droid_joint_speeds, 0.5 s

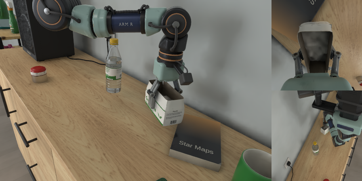R joints 52 13 83 0 -96 61, 264 -330 85, 1 0 -100, -92 39 0, 65. Torso joints 468. Base. Camera -144 -631 380, 61 64 -46, 74 -67 7

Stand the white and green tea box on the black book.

[0.10, 0.33, -0.49, 0.00, 0.16, 0.60, 0.34, 0.000, 0.000, 0.000, 0.000]
